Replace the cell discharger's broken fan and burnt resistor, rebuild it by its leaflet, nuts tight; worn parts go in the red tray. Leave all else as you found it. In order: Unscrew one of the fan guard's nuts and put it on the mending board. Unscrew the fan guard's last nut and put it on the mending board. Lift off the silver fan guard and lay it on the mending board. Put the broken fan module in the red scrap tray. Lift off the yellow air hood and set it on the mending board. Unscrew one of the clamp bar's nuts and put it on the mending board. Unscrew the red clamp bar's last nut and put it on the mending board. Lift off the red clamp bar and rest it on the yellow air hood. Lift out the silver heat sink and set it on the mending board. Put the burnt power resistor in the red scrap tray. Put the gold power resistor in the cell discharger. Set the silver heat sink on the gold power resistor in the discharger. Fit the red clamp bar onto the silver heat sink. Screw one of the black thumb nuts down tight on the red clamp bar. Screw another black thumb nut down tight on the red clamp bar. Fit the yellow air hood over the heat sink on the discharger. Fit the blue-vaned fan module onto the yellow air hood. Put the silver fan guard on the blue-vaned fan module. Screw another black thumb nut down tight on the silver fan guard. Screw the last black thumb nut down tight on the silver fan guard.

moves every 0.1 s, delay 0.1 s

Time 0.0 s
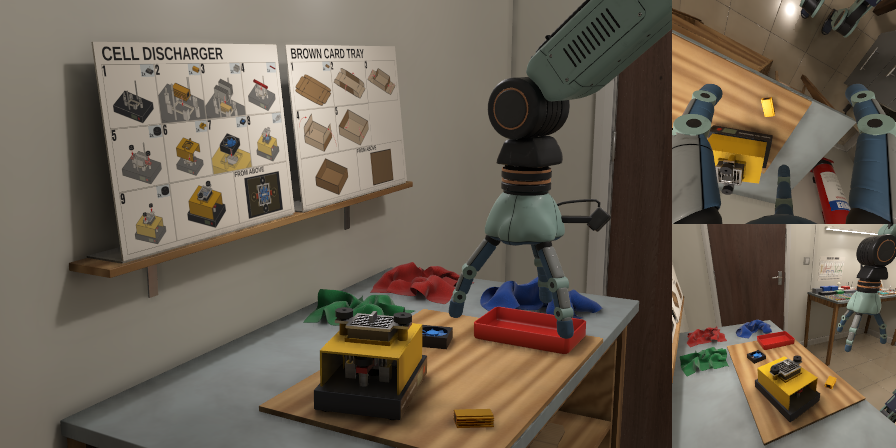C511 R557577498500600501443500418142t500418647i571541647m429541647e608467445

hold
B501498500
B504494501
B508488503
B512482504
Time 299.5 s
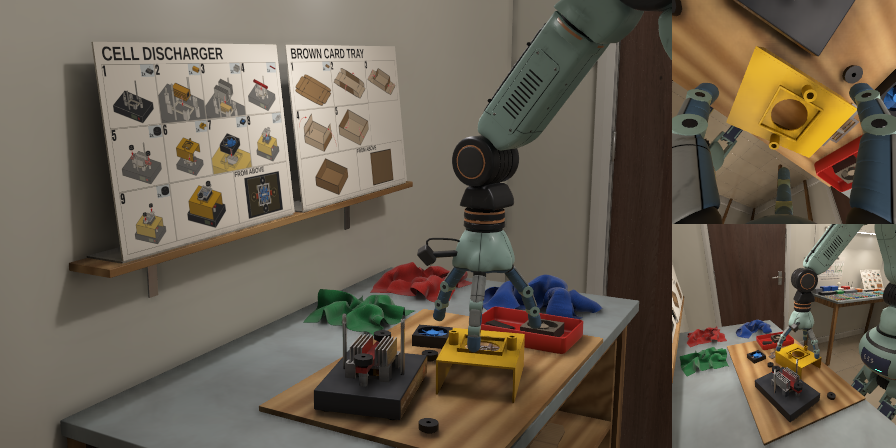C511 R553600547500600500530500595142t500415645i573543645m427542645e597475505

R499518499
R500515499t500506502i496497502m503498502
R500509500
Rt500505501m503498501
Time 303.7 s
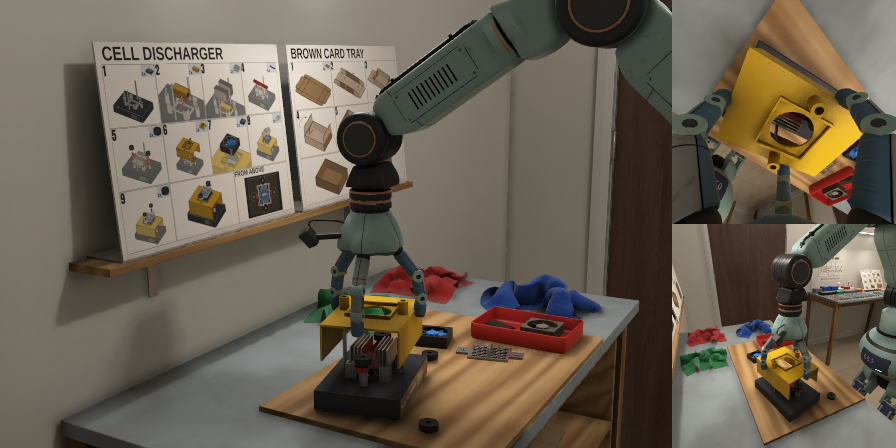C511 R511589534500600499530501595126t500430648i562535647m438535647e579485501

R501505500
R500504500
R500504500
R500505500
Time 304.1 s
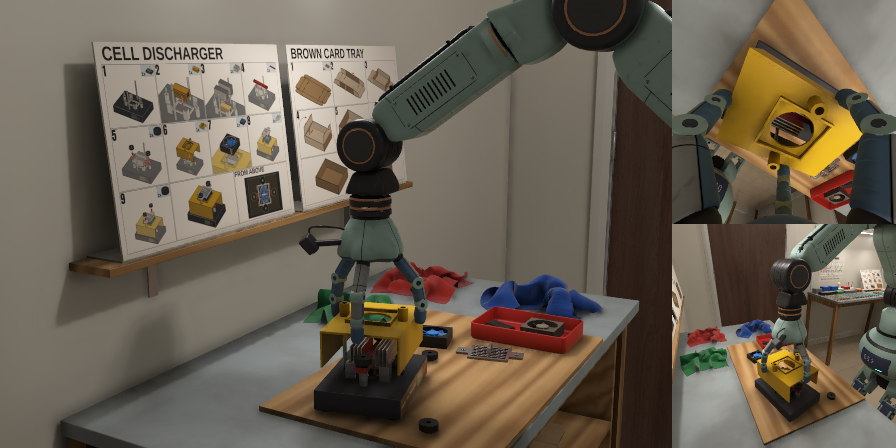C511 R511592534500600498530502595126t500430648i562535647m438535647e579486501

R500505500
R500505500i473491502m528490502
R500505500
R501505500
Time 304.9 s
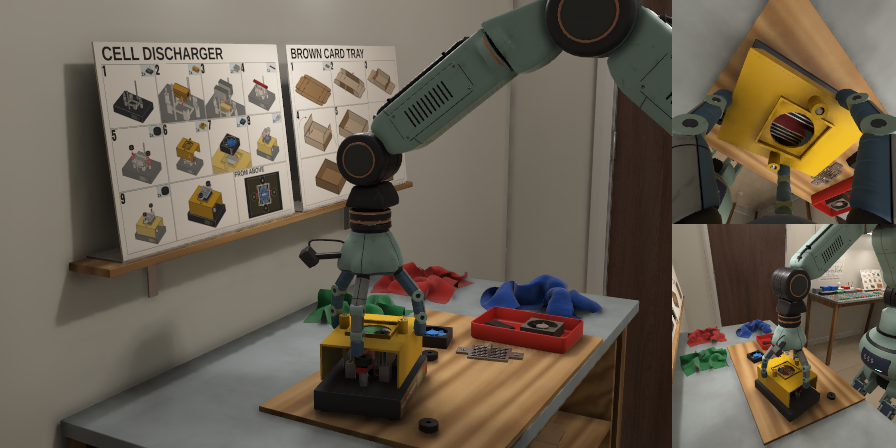C511 R511596534500600498530502595126t500430648i562536647m438536647e577488502

R500504500
R500504500t500513501i472491502m529490502
hold
hold
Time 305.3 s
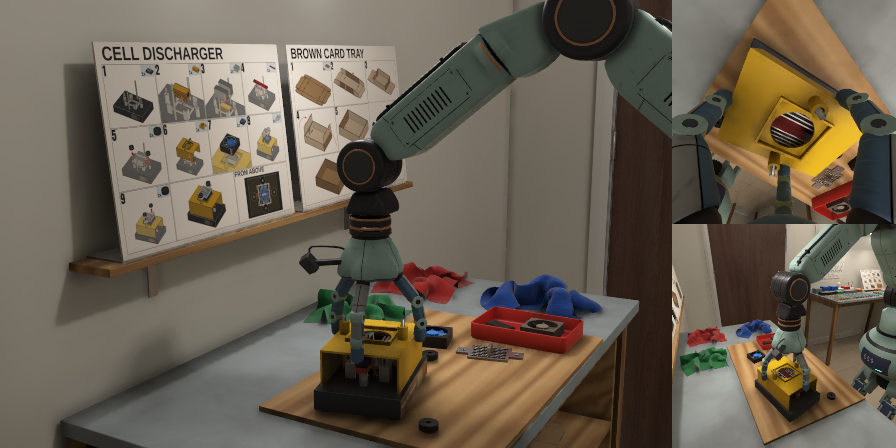C511 R511598534500600499530501595126t500430648i562536647m438536647e577489502

Rt500509501i480492502m521492502
Rt500503501i493498502m507497502
Rt500499500i501501500m499501500
Rt500497500i503502500m497502500
Rt500495500i504502500m496502500
Rt500489499i508505499m492505499
Rt500491499i506503500m494503500
Rt500495499i503502500m497502500
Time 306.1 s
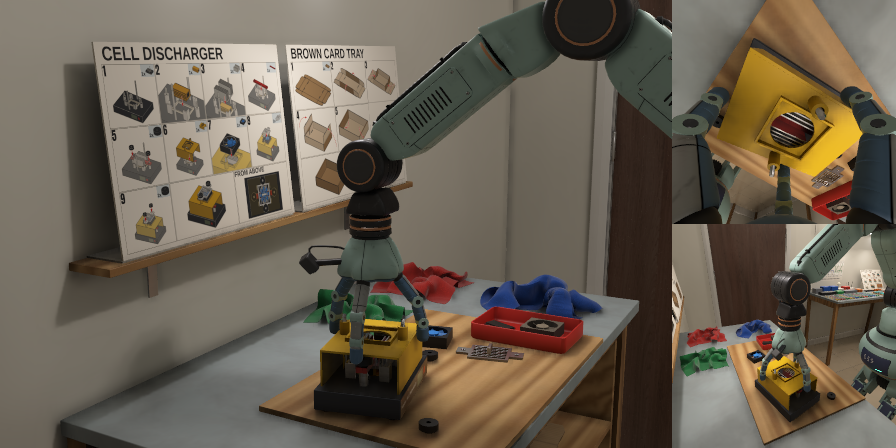C511 R511598534500600499530501595140t500423648i568539647m432539647e577489502

R500497500
R501489502
R504482507t500508500i493496500m508496500
R509478518t500512500i490494500m511494500
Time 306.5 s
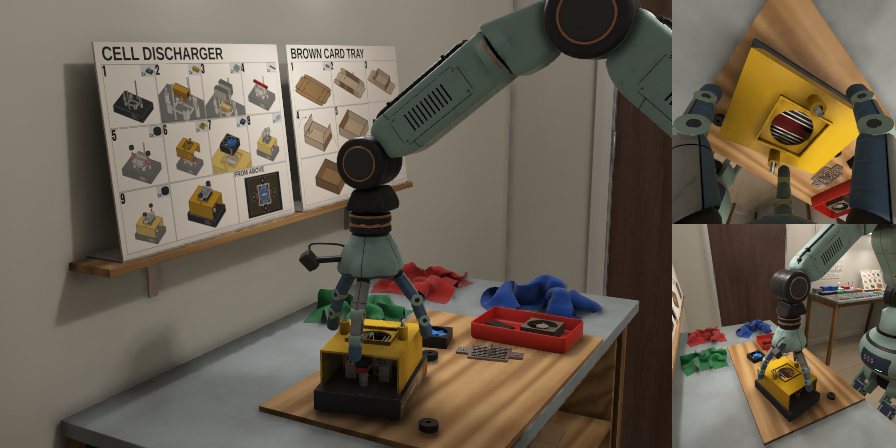C511 R511595535500600499530501595142t500418647i571541647m429541646e578487502

R515478531t500511500i491494500m510494500
R520483541t500508499i491495499m509494499
R522490546t500506500i491495500m510494500
R524498549501500500500t500505500i491495500m510494500
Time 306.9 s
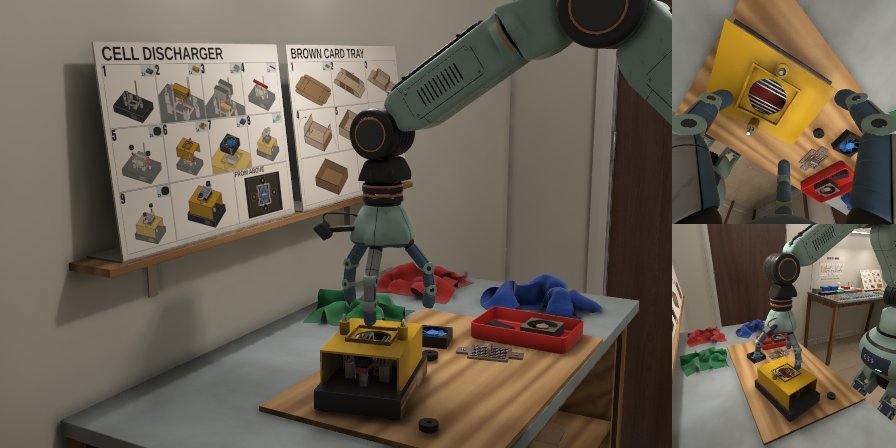C511 R518587549499600498530502595118t500432647i558533647m443533647e583485508

R524506549t500506500i490494500m511494500
R523515547t500507500i491495500m505498500
R522523545t500508500i496498500m504498500
R521528542t500508500i497498500m502499500
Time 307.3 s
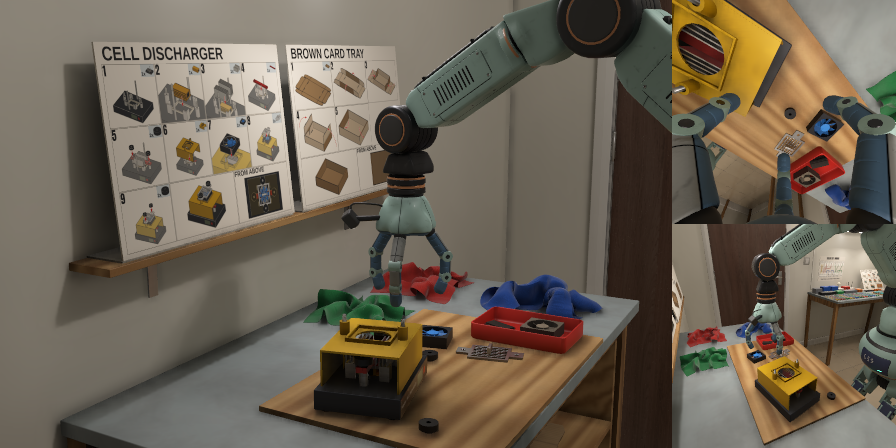C511 R529591570499600499530501595096t500440647i547527647m453527647e585491518

R520529541t500498500i498499500m503498500
R519528539t500502500i490494499m510494499
R516524533t500503500i499500500m501500500
R512519525t500502500i501500500m499500500
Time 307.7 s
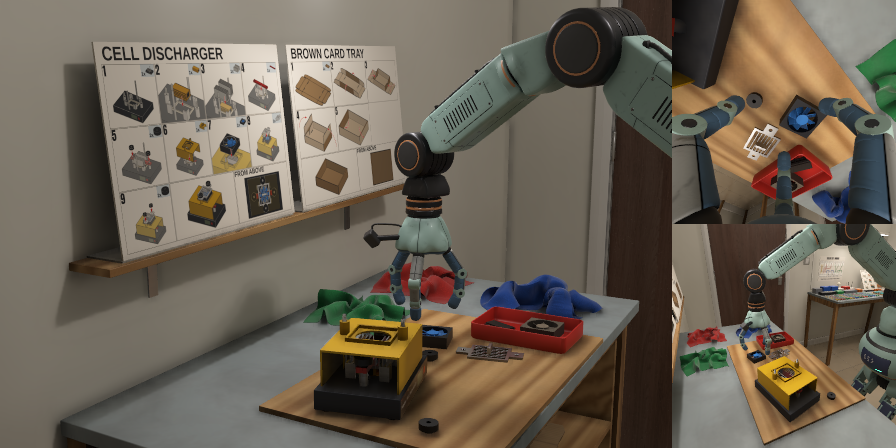C511 R537603587500600499530501595085t500443647i542524647m459524646e586501529

R507512515t500503500i504502500m496502501
R503505506m498501500
R501501501501500500500
hold
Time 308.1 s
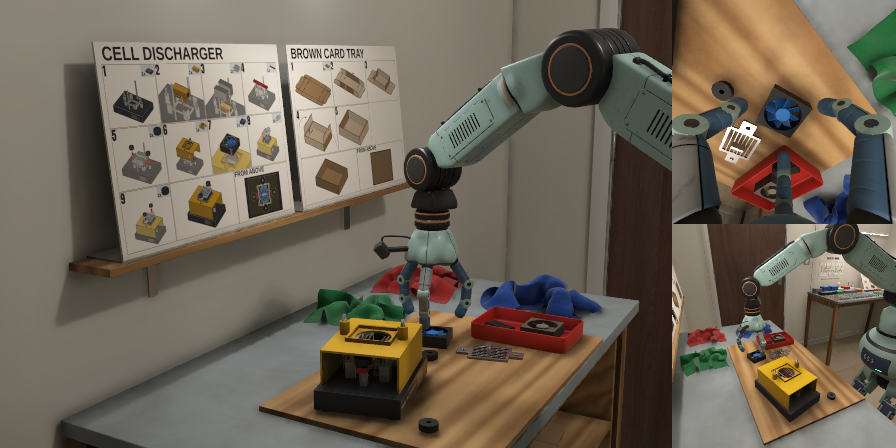C511 R540607593500600499530501595088t500447647i544525647m456526647e586504532

R500500500
R500502500
R501509499
R502515498
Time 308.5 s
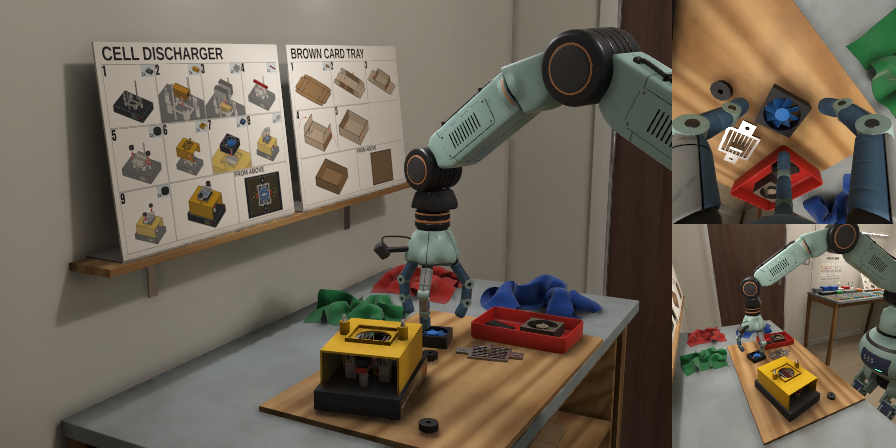C511 R540608593500600500530500595088t500448647i545526647m455526647e586503532

R501516499
R500514499t500505500i496498500m504498500
R500508500
R500503500t500505500i496498500m504497500
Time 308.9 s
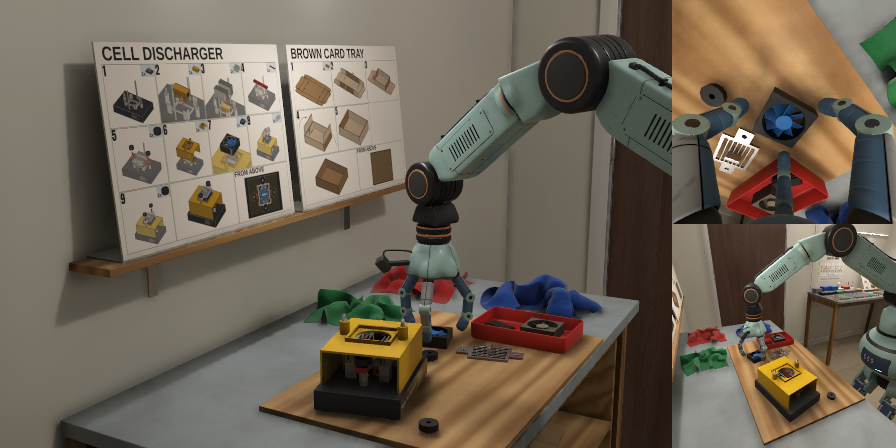C511 R540615592500600500530500595084t500450647i543525647m457525646e585506533

Rt500505500i496498500m504497500
R500501500t500505500i496497500m504498500
Rt500505500i496497500m504498500
R500501500t500505500i496497500m504498500
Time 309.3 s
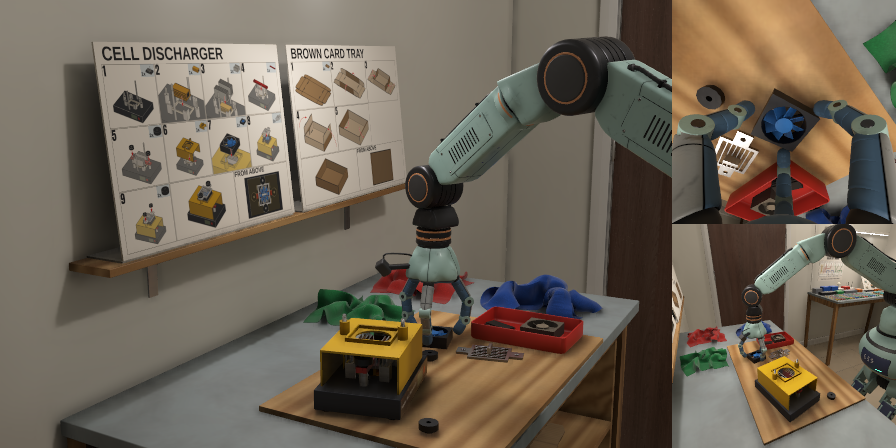C511 R540615592500600500530500595073t500456647i539522647m461522647e585507533

R500501500t500505500i496498500m504498500
R500502500t500506500i495498500m501500500
Rt500506500i500501500
R500502500t500506500
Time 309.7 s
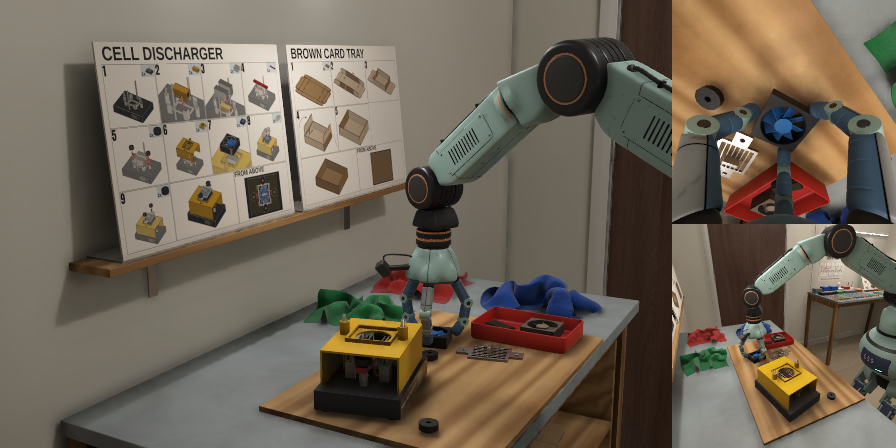C511 R540615592500600500530500595065t500462647i536520647m463521647e585507533

Rt500505499i493497499m507496499
Rt500509497i483490496m516491496
Rt500514495i476486492m523487493
Rt500514495i476487492m523488493
R500498500i477489492m523489493
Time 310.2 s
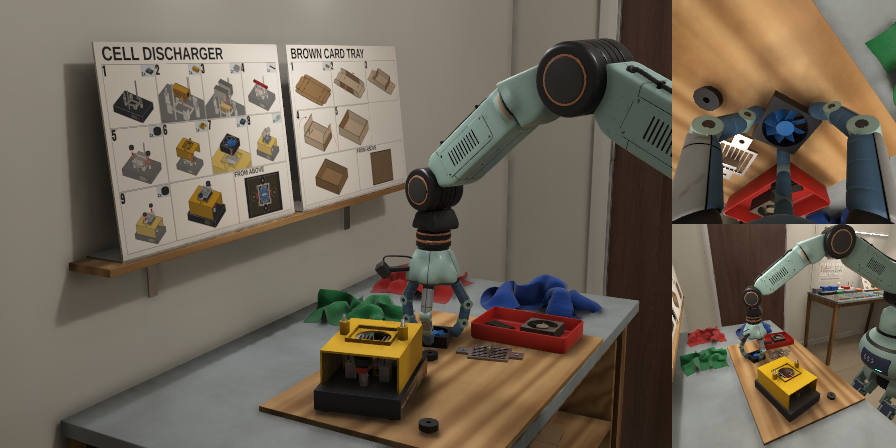C511 R540616592500600500530500595060t500466646i535519646m465519646e585507533

R500492500m523490493
R500486498
R497480494
R493478487
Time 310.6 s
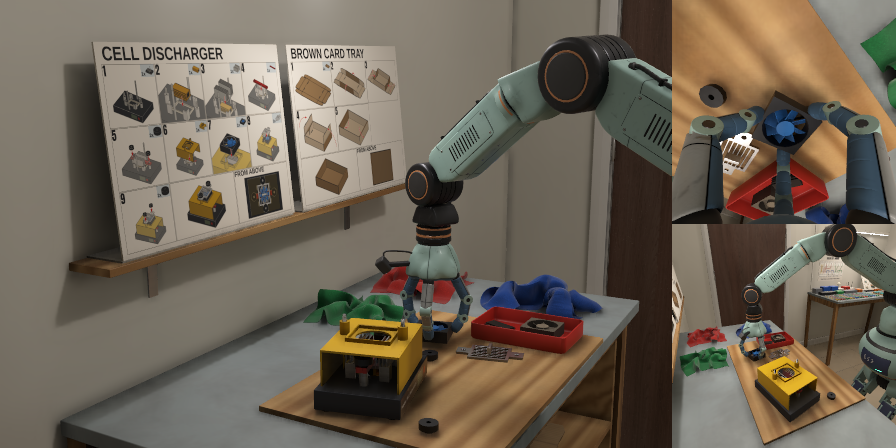C511 R540613592500600500530500595059t500467646i535519646m465519646e585505532

R488476475
R483476465
R479474460
R479474459i476490493m524491493
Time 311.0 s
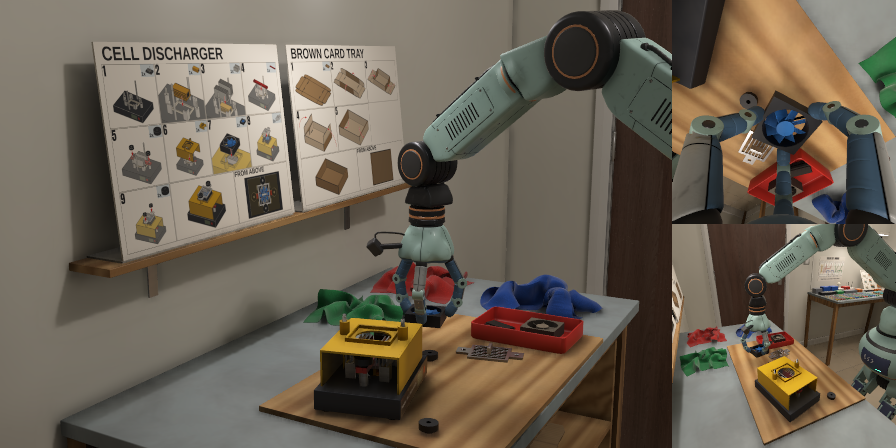C511 R534601580500600500530500595059t500467646i535519646m465520646e585494522

R479474459
R479474458
R478474458
R479476458
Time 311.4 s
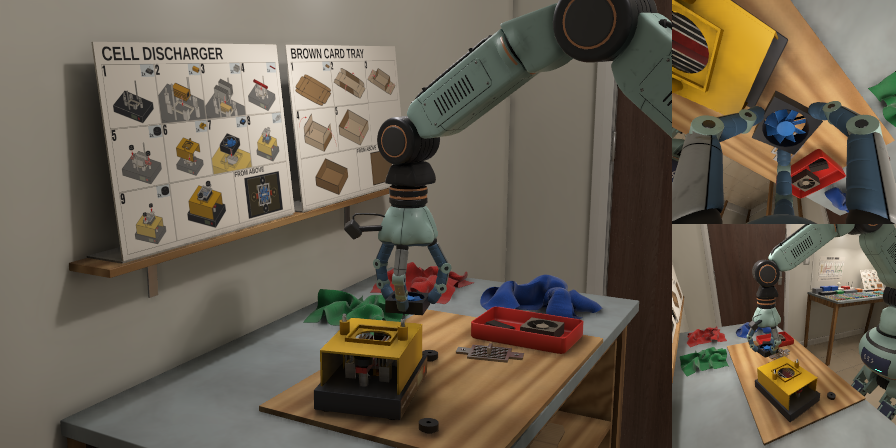C511 R525590562500600500530500595059t500467646i535519646m465520646e584486511

R478481458500500500500
R478487458i475491492
R480497462
R485506471
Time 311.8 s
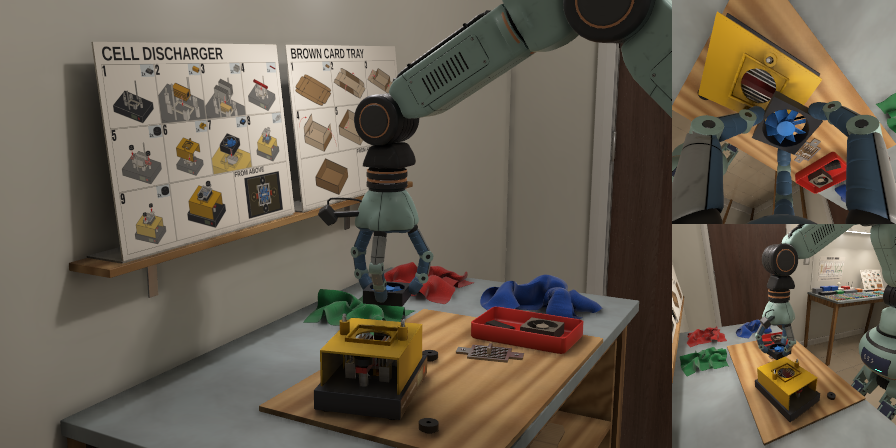C511 R515583544500600501530499595059t500467646i535520646m465520646e583483502

R492513483
R496514493
R499508498t500512496m524492492
R500502500
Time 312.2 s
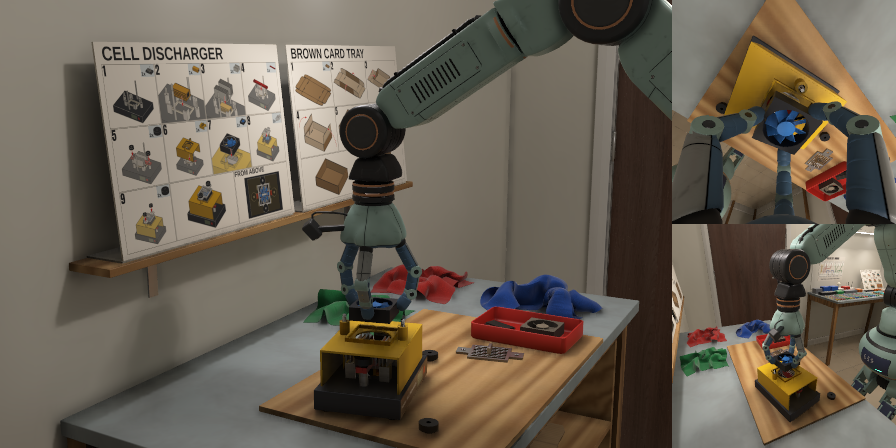C511 R512587537500600500530500595059t500467646i535520646m465520646e581484501

hold
Ri476492492
R500501500
R500503499
R500504499501500500500
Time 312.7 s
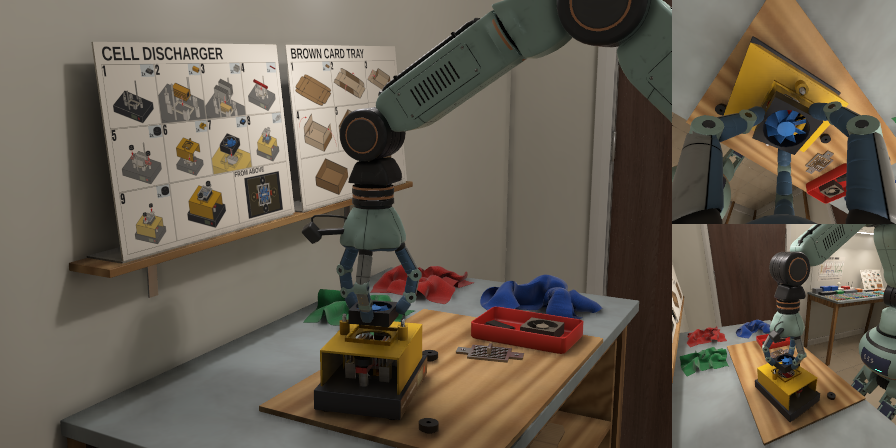C511 R512588537499600500530500595059t500468646i535520646m465521646e580485501

R499505498
R499505498501500500500
R500505499
R500505499t500511497i475492492m525492493
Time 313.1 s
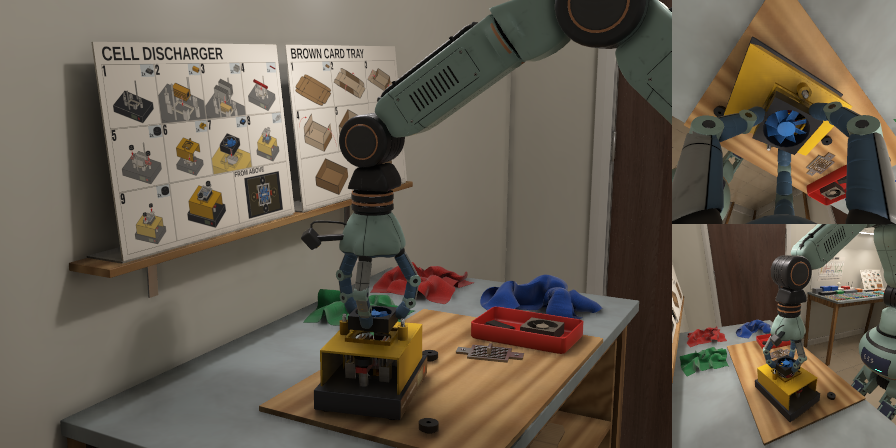C511 R512590536500600501530499595059t500468646i535520646m465521646e580485501

R500505500
R500504500
R500504500
R500505500
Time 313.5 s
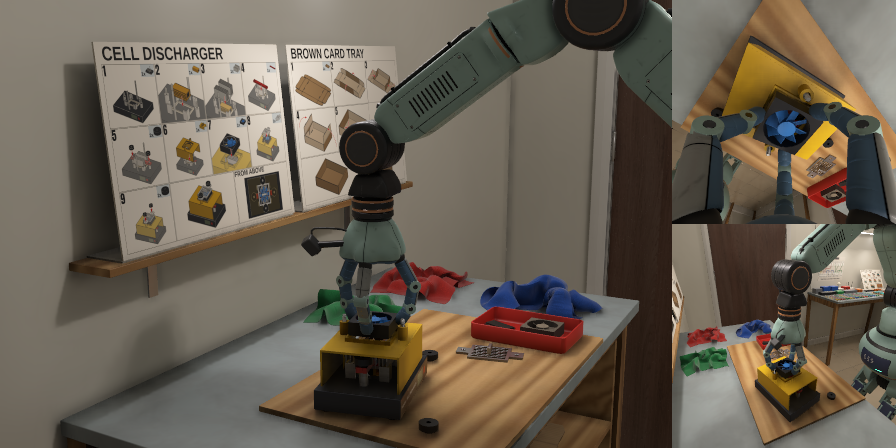C511 R512592536500600502530499595059t500468646i535521646m465521646e579486501

R500505500
R500505500
Rt500509497m525493493
hold
